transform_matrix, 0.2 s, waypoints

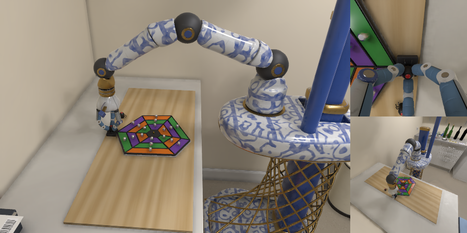R 658 45 45, 1 -3 -100, 88 -48 2, 16, tips 0 -16 146, 12 7 146, -15 8 146. Base. Camera 348 993 675, 5 -86 -51, -100 -7 2
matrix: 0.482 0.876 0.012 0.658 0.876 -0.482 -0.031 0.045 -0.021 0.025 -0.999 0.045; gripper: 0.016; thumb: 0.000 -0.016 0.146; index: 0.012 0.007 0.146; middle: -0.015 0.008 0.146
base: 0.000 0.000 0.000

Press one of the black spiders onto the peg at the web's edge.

matrix: 0.482 0.876 0.011 0.658 0.876 -0.482 -0.031 0.045 -0.022 0.024 -0.999 0.040; gripper: 0.001; thumb: 0.000 0.001 0.137; index: -0.008 -0.004 0.133; middle: 0.007 -0.004 0.132
